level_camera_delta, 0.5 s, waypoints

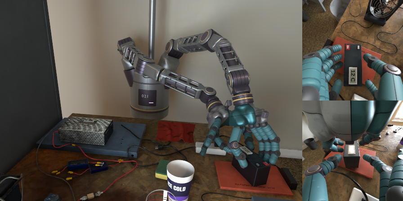R 413 564 886, 24 39 -89, -96 1 -26, 80, tips 0 -56 232, 37 164 207, 0 52 235, -37 164 207. L 445 563 790, 15 85 -51, -96 1 -27, 81, tips 0 56 232, 37 -52 234, 0 -53 234, -37 -52 234. Camera 666, 1 37 93, 100 -2 0

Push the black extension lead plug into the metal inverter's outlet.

R476425565501500500499t500501500i500500500m500500500r500499500 L482440538495505501499t500500500i500500500m500500500r500500500
